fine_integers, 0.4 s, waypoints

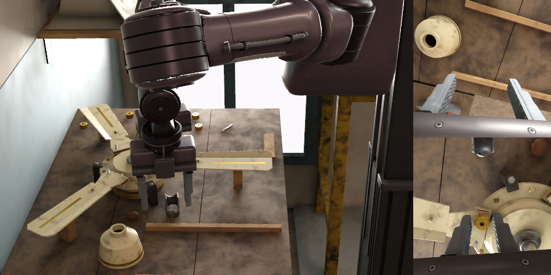R 376 -71 79, 0 0 -100, 95 31 0, 28. L 346 170 142, 0 -1 -100, -98 -18 0, 67. Base. Camera 196 1172 861, 6 -86 -50, -100 -5 -3
37609,-7084,7869,18473,25391,19,2778,34582,16960,14228,24104,-20107,117,6727,0,0,0

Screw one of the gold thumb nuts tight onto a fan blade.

37613,-7072,7845,12093,29050,22,1078,34582,16955,14241,24101,-20103,122,6727,-1,1,1
